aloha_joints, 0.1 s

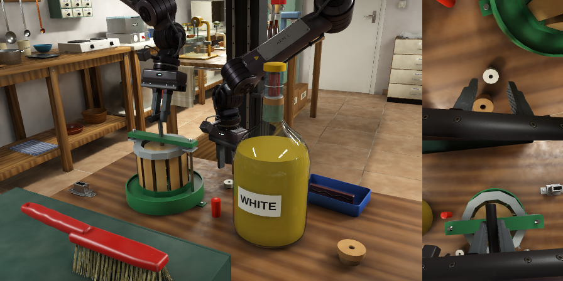R joints 70 13 -104 86 -62 -37 -22, 476 4 231, 34 0 -94, 0 -100 0, 15. L joints 33 32 -79 78 -51 -39 97, 354 141 65, 0 0 -100, -34 -94 0, 47. Torso joints 945. Base. Camera 1215 558 511, -82 -45 -36, -47 88 -3
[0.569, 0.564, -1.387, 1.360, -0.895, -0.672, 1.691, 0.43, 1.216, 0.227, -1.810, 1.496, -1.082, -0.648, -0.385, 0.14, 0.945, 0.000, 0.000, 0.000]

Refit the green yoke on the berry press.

[0.569, 0.564, -1.388, 1.360, -0.895, -0.673, 1.690, 0.43, 1.209, 0.224, -1.818, 1.483, -1.066, -0.651, -0.397, 0.07, 0.945, 0.000, 0.000, 0.000]
